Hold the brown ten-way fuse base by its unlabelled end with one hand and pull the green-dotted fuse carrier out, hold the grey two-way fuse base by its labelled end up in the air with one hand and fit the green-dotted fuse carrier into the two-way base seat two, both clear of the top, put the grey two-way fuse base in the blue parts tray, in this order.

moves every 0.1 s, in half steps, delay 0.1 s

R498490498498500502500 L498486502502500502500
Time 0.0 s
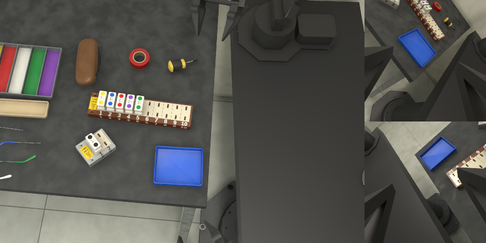C566 R533761421480552417416534541066 L523774303476547585582463544066

L489490511497506514500
L478496524492516529500
L461504541482528551500
L450510557475540568500
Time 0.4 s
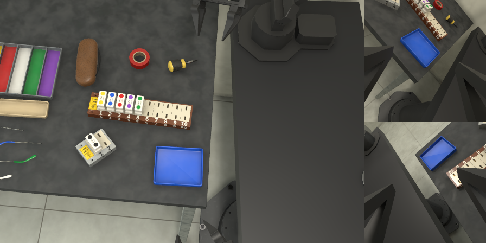C566 R533761421481552417416534541066 L521776305476548584587472541066

L441514566470546580500
L435518569470550586500
L433518571470550588500
L433516571470550588500
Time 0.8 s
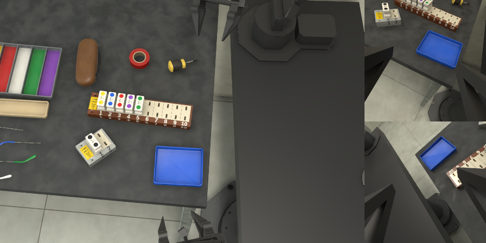C566 R533761421481552417416534541066 L513781314476553581597519517066

L433514573470550588500
L433514573470552588500
L433514573470552588500
L431514573469552590500
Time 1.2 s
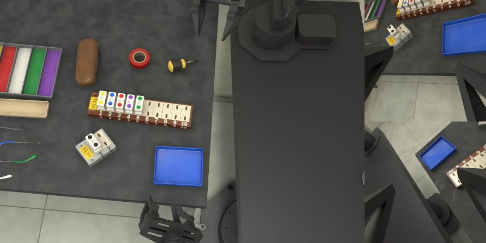C566 R533761421481552417416534541066 L504786322473556579581558486066

L431514573469552590500
L433514573467552590500
L433512573467552590500
L433510573467552592500
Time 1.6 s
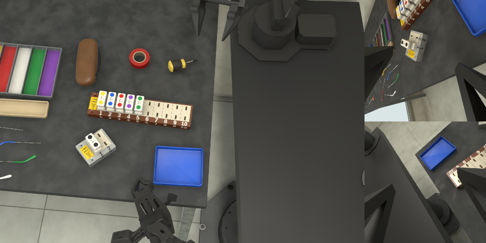C566 R533761421481552417416534541066 L492792333469557576529582450066

L433510573467552592500
L430510575467550592500
L430508575465548592500
L430504575465548592500
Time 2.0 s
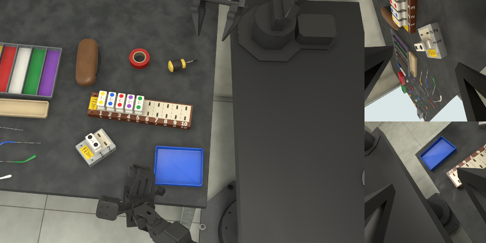C566 R533761421481552417416534541066 L482798344463556574471569433066

L433502573463546592500
L433502573463546592500
L439500568466540586500
L445498562472534576500
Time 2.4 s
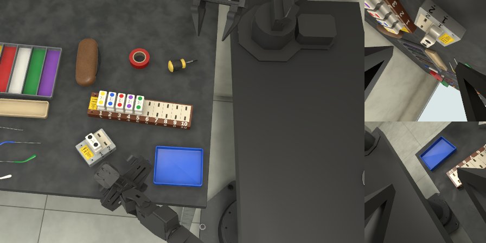C566 R533761421481552417416534541066 L472803352456553572432533435066

L458490549482524555500
L475482534492514531500
L486472521
hold
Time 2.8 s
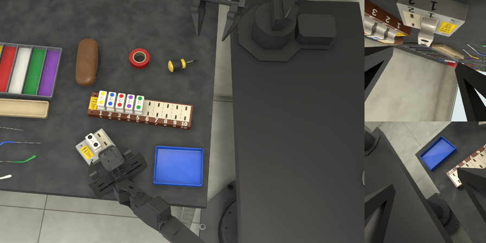C566 R533761421481552417416534541066 L465807359452550572417499445066

L495466514506502506482
L493474520506500506500
L486484529508500505500
L479496543508500505500
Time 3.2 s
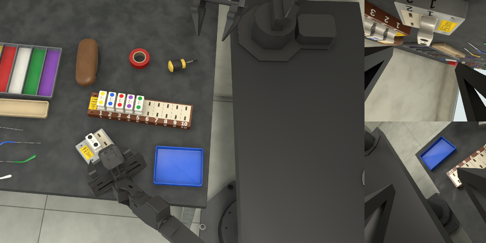C566 R533761421481552417416534541066 L465807360451549572416497445066

L476504556
L474506560508502507500
L476504560
L476498554
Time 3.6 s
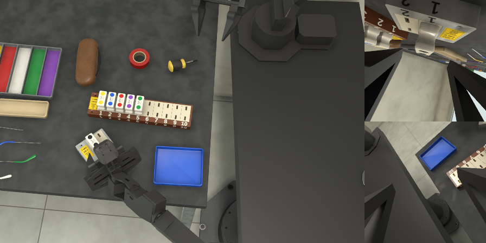C566 R533761421481552417416534541066 L461813366451548573417499444048

L479490545
L483480535503502508486
hold
L495466518504502506466
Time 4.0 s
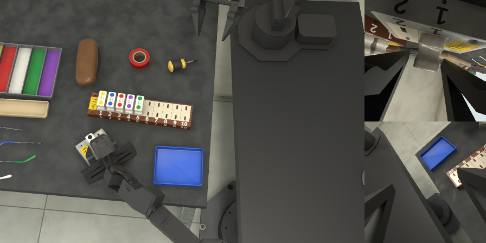C566 R533761421481552417416534541066 L458817371451548573417499445034

L497462514506502506500
hold
hold
L497462512
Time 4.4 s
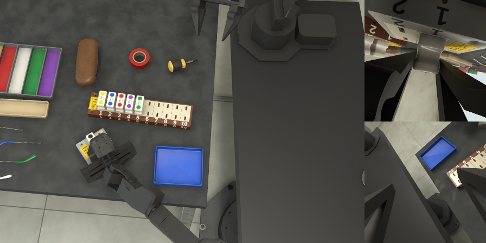C566 R533761421481552417416534541066 L458817372451548573416498445021

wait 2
L493416512510500507500
L491374509514498505500
L494356496519490491500
L495344482524482474500
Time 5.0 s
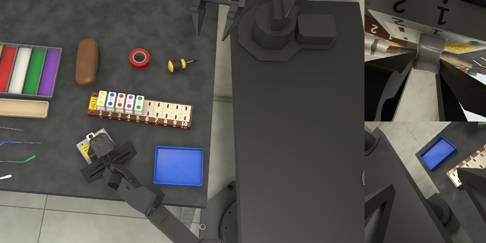C566 R533761421481552417416534541066 L458817371452549573417501445021

L500350468530472450500
L507372456533462432500
L512394449534454420500
L516404449532450414500
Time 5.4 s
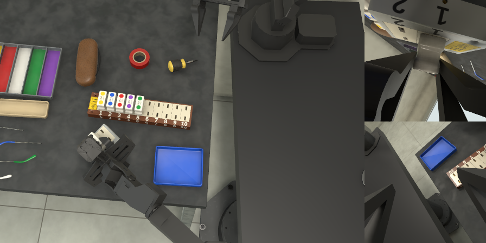C566 R533761421481552417416534541066 L461807367458556571434535434021

L520410451530446412500
L522416451526444412500
L522424451522440413500
L520430451518436415500
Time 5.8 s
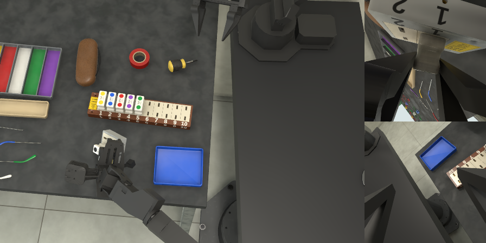C566 R533761421481552417416534541066 L465805360468566568479565427021

L517432453516434417500
L515438457514432421500
L517464457506428418500
L521492457500426418500
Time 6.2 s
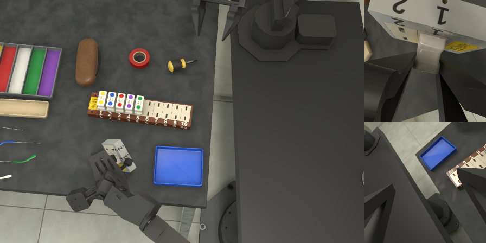C566 R533761421481552417416534541066 L470807351484578560550559437021

L521500457496426421500
L517508461491428427500
L513516465490440441500
L506514472493454457500
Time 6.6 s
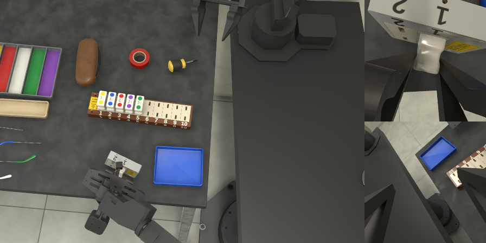C566 R533761421481552417416534541066 L476813344499586551592521466021

L499512484498474476500
L496514494
L496514498500494496500
L494506500
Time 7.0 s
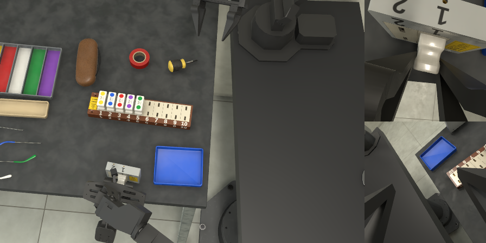C566 R533761421481552417416534541066 L477818341505588548598506479021

L494496500
hold
hold
hold
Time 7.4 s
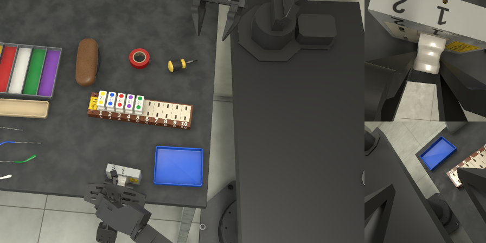C566 R533761421481552417416534541066 L478821340506588548598504480021

L493468508504500504500
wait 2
L491468507
L491468507506500506500
R494492498502498504500 L491470507506500506526
R486500493511490509500 L492476503504500504500
R477510486523478516500 L492478501
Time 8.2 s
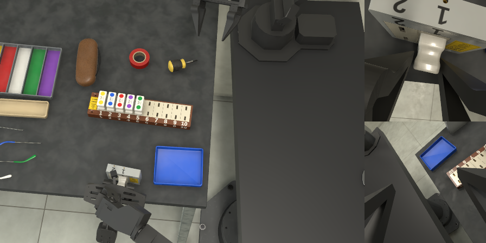C566 R533761421481552417416534541066 L478821340506588548598504480026

R466524477536464523500 L492462499504500506500
R458534473548456528500 L488442495507500509500
R452542470554450534500 L486426477
R450544470557446538500 L483406461507500511493
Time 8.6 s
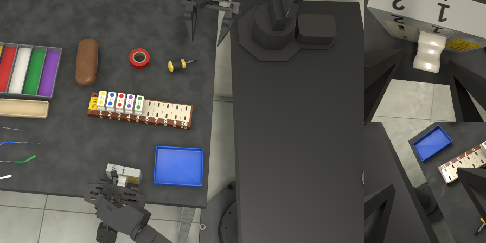C566 R529766419488565425408521533066 L478822340506588547598504480047

R448544472557444540500 L485394453507502515500
R446544472555442542500 L501394458504508522500
R444544472553440544500 L535394488500520534500
R442544472551440546500 L567394523497534546500
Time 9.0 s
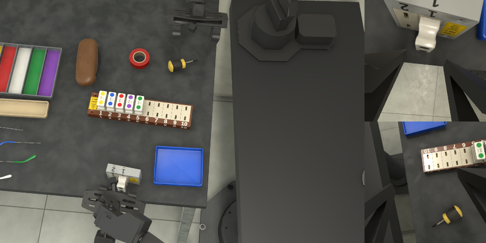C566 R522775415494584446400496506066 L478814333504588548597507478040

R440542470551440546500 L592396555496546554500
R438540467549440546500 L609400576496554560500
R438538463549438546500 L608410584497556564500
R438538463547436544500 L600420585499556566500
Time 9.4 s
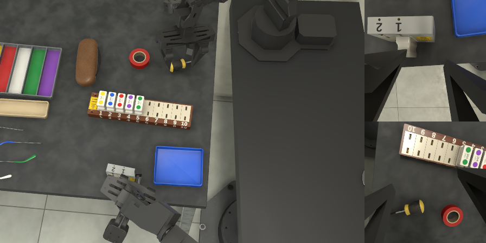C566 R514784411488594470407478469066 L489804337493590544586528457040

R438536463547436544500 L592432593499558566500
R438536465545434541500 L589444601501560566500
R438536463545434539500 L586464611501562566500
R438536463545434537500 L584480618501562564500
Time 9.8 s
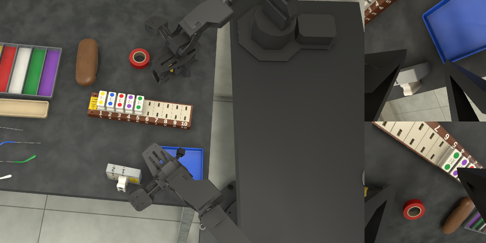C566 R506792407477596487426474437066 L503799349479587544560547435040

R439536461543434537500 L581496622502562560500
R443532460542436535500 L575516622500558556500
R449524462536444529500 L562514615505552548500
R460516467528454524500 L549506600507542541500
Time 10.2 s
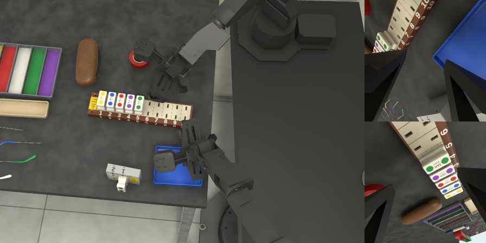C566 R497802402459591502463485408066 L518801369468579552512558420040

R472504476 L527494570506528529500
L511482543
R489486485502492506500
R491484487
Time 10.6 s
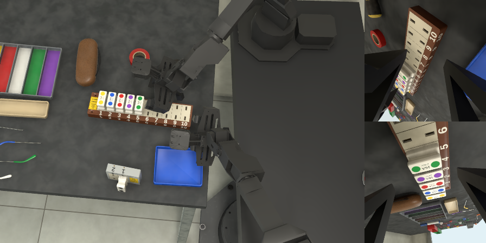C566 R493806400451587505481495402066 L525806380466574558488558419040

hold
R493488489 L497474516508502503492
R490500497498500504500 L489484519508500503500
R488516505 L478500524510498503500
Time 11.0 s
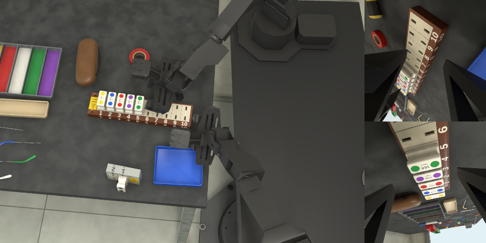C566 R492806400451587505482496402066 L524806380465573558487558419032

R483532507498502502500 L470516532
R475542508498504502500 L463528537510496503500
R468542504496504504500 L461530541
R464536499 L465528542
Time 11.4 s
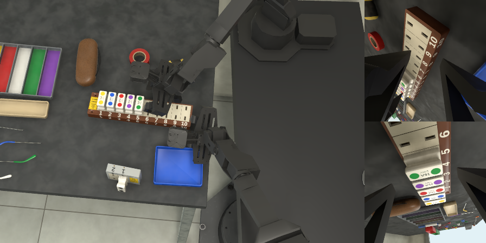C566 R491810400451587505482495402066 L523811383465573559487558420032

R466528498 L469520540
R468520498 L476518532504498500486
R470512498 L483526515498498500500
R474506496496502506495 L490536495492498497500
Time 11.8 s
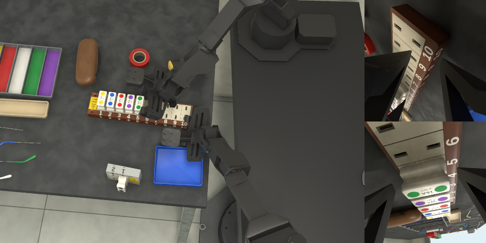C566 R488818400451587505481495402066 L519821388465573559488559420019

L497548480488498495500
R482490495496502506460 L502570468484498493500
R484486495496500504460 L505590458481496491500
R486484495496500504490 L509604453477496490500
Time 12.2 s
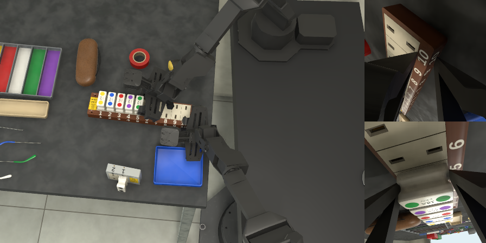C566 R486821401451587505481495402049 L518823388465574558489558419019

R486484495496500504490 L509606453
R486484495496502504490
L509606453475498492500
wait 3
R487466487493498508500
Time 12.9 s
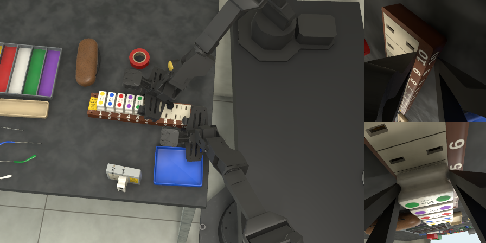C566 R486821401451587505481495402049 L519823388465574558490558419020

R487450479491498511500
R490440477491496513500
R492432477489494515500
R489430481483496517500
R487430485477496516500
R485430483475496516500
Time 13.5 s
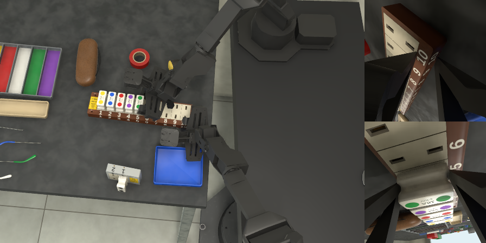C566 R486821401450587504481494402049 L519823388465574558490558419020

R485434481
R488444475497496512500
R488452469514496507500
R488454465522494506500
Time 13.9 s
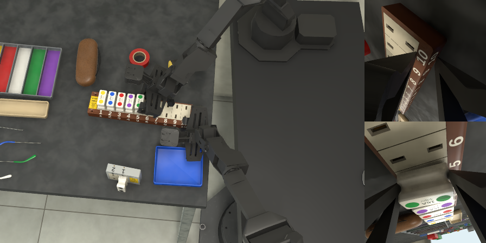C566 R487820402449586501480489403049 L519823388465574558490558419021

R487456463520492507500
R486446471499494512500
R485434479479496515500
R485434481469496516500
